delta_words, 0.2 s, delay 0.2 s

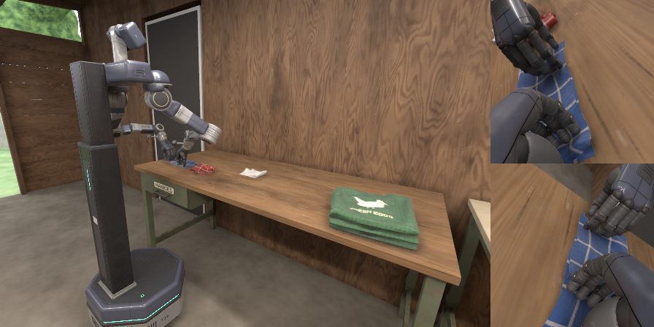R -423 428 1522, 0 100 0, -66 0 75, 50, tips 15 16 125, 21 81 125, 4 80 125, -12 78 122, -28 80 110. L -564 428 1656, 0 100 0, -80 0 60, 31, tips 14 -25 124, 21 -72 126, 4 -70 125, -12 -70 121, -27 -72 110. Base. Camera 1243, 1 26 97, 100 -2 0

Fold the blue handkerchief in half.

R right 3 down 1 near 3 tipaway 0 open 13t500493500i500503500m500507500r500505500l500506500 L left 2 down 2 away 1 tipaway 0 open 6t500503500i501496500m500498500r500498500l500498500 B500500500
